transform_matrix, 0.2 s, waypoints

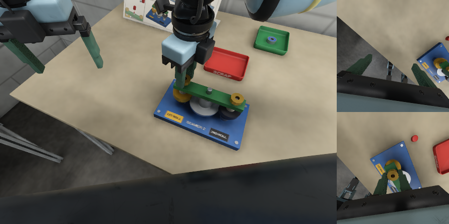R 456 -82 122, 0 -1 -100, 70 -72 1, 29. L 469 165 185, 0 0 -100, 0 -100 0, 110. Camera 203 -8 404, 50 -6 -86, -13 -99 0
right matrix: 0.719 0.695 0.003 0.456 0.695 -0.719 -0.010 -0.082 -0.004 0.009 -1.000 0.122; gripper: 0.029
left matrix: 1.000 0.001 -0.001 0.469 0.001 -1.000 0.000 0.165 -0.001 0.000 -1.000 0.185; gripper: 0.110

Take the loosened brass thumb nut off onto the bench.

right matrix: 0.333 0.943 -0.002 0.455 0.943 -0.333 -0.008 -0.081 -0.008 0.001 -1.000 0.124; gripper: 0.019
left matrix: 1.000 0.000 0.000 0.469 0.000 -1.000 0.000 0.164 0.000 0.000 -1.000 0.185
